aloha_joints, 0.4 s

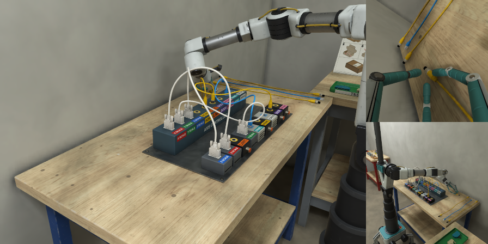R joints 86 22 -111 48 -132 87 112, 743 -415 32, 20 -79 -57, -14 56 -82, 25, tips 0 -19 200, 16 9 200, -17 9 200. Torso joints 373. Base. Camera -16 906 532, 52 -75 -41, -82 -57 0
[1.509, 0.390, -1.930, 0.836, -2.306, 1.511, 1.952, 0.14, 0.000, -0.019, 0.200, 0.016, 0.009, 0.200, -0.017, 0.009, 0.200, 0.373, 0.000, 0.000, 0.000]

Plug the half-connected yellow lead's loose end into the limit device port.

[1.474, 0.383, -1.928, 0.778, -2.319, 1.462, 1.940, 0.14, 0.000, -0.019, 0.200, 0.016, 0.009, 0.200, -0.017, 0.009, 0.200, 0.373, 0.000, 0.000, 0.000]
